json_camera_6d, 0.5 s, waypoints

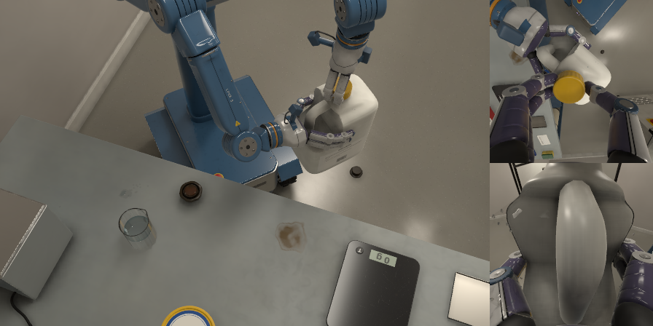R 204 -106 1167, 90 -28 33, 42 75 -51, 112, tips 0 -67 144, 12 63 146, -12 61 146. L 204 -165 1069, 3 47 88, 46 -79 40, 37, tips 0 26 145, 12 -28 146, -12 -30 146. Camera 2036, -5 -50 -87
{"right": {"position": [0.204, -0.106, 1.167], "rotation": [0.107, -0.604, -0.790, 0.419, 0.748, -0.515], "gripper": 0.112, "thumb": [0.000, -0.067, 0.144], "index": [0.012, 0.063, 0.146], "middle": [-0.012, 0.061, 0.146]}, "left": {"position": [0.204, -0.165, 1.069], "rotation": [-0.887, -0.395, 0.239, 0.461, -0.791, 0.402], "gripper": 0.037, "thumb": [0.000, 0.026, 0.145], "index": [0.012, -0.028, 0.146], "middle": [-0.012, -0.030, 0.146]}}

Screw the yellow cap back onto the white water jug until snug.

{"right": {"position": [0.202, -0.110, 1.163], "rotation": [0.102, -0.608, -0.787, 0.421, 0.744, -0.520], "gripper": 0.097, "thumb": [0.000, -0.020, 0.143], "index": [0.012, 0.027, 0.147], "middle": [-0.012, 0.023, 0.145]}, "left": {"position": [0.205, -0.166, 1.069], "rotation": [-0.133, -0.872, 0.470, 0.991, -0.132, 0.035], "gripper": 0.022, "thumb": [0.000, -0.007, 0.131], "index": [0.012, 0.002, 0.134], "middle": [-0.012, -0.003, 0.138]}}
